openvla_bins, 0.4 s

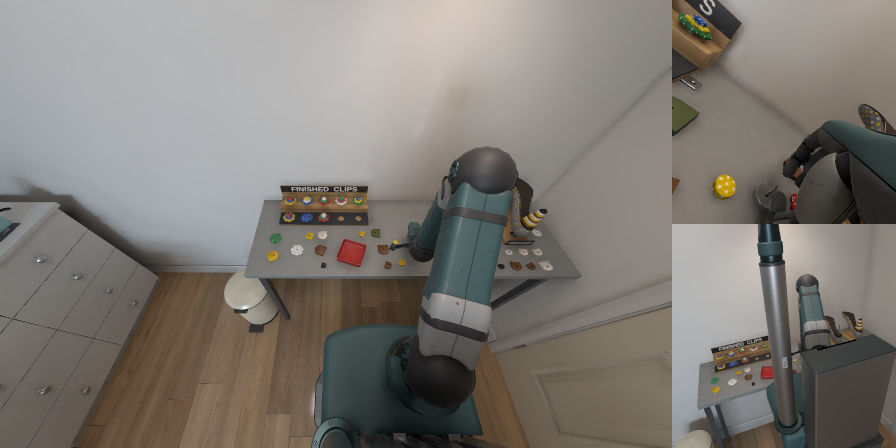R 304 59 939, 7 39 92, 28 -89 36, 11, tips 17 28 106, 17 65 108, 6 44 74. Base. Camera 802, 0 -61 -79

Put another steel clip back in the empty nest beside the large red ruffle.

128 133 134 128 128 128 21 129 131 128 128 127 128 128 128 128 128 128 128
